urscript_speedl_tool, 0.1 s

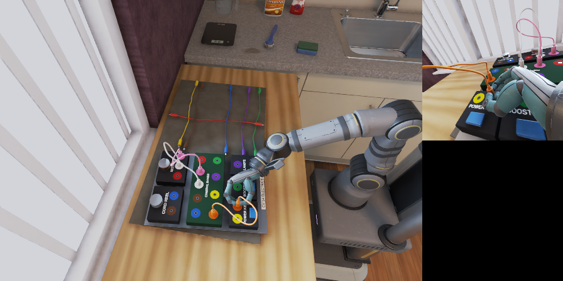R 68 666 281, -13 45 -88, -99 0 14, 0, tips 16 28 90, 15 47 92, 5 32 83. Base. Camera 1623, 0 79 61, 100 1 0

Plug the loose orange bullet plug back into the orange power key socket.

speedl(in_tool([-0.012, -0.001, 0.006, 0.00, 0.00, 0.00]), a=5)
rq_move(255)
set_thumb([0.000, 0.000, 0.000])
set_index([0.000, 0.000, 0.000])
set_middle([0.000, 0.000, 0.000])
set_base([0.000, 0.000, 0.00])
